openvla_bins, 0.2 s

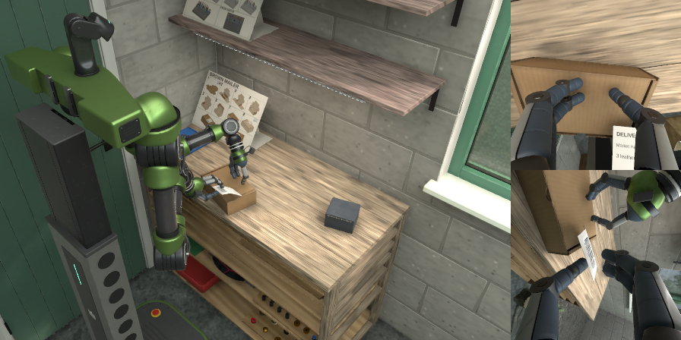R -152 75 1910, 74 5 67, 39 -84 -38, 19, tips 0 -20 145, 12 17 146, -12 17 146. L -70 34 2073, 0 78 63, 56 52 -65, 36, tips 0 28 147, 12 -27 148, -12 -23 147. Camera 2274, 0 -78 -62

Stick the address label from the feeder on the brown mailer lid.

130 116 142 132 131 133 40 128 128 128 128 128 128 128 128 128 115 113 140 128 129 129 74 128 126 127 128 129 128 128 128 128
